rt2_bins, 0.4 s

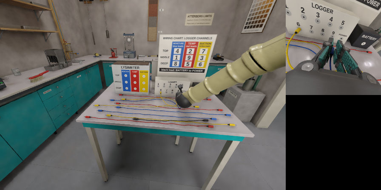R 890 -198 933, 93 -14 -34, -14 -99 1, 11. Base. Camera 140 9 1319, 88 9 -47, 10 -99 0

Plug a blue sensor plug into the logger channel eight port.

0 145 155 113 127 128 147 255 128 128 128
